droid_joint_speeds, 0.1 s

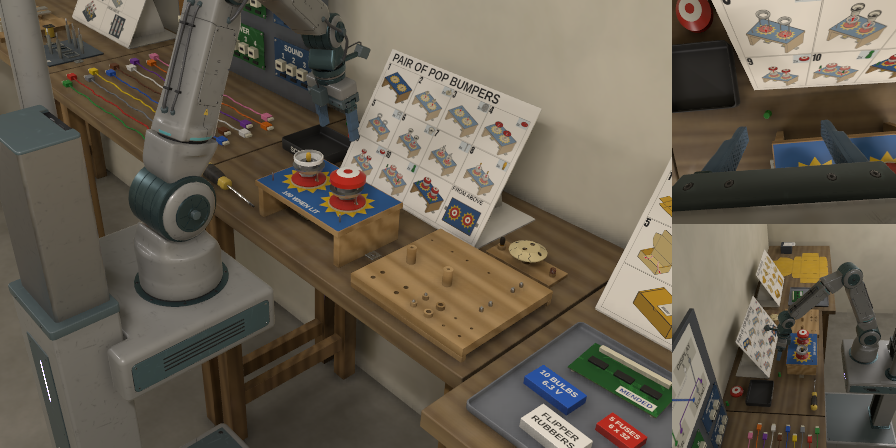R joints -3 17 14 111 -12 42 25, 531 115 123, 20 -1 -98, -1 -100 0, 87. Torso joints 510. Base. Camera -474 -1009 821, 56 63 -53, 75 -66 1

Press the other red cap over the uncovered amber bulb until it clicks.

[-0.37, 0.51, -0.03, -0.62, -0.19, 0.16, 0.39, 0.21, 0.000, 0.000, 0.000, 0.00]
